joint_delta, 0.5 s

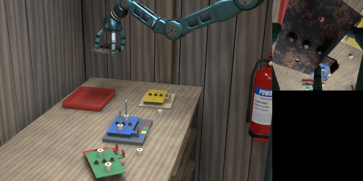R joints 15 57 62 8 -74 170, 706 -145 1122, 10 0 -100, -99 6 -10, 124, tips 0 -79 152, 57 33 153, -56 33 153. Torso joints 771. Base. Camera 90 1547 1555, 26 -90 -34, -96 -28 0

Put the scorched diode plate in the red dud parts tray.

R437649250493633503485t500512502i492495501m509495501 B500500500
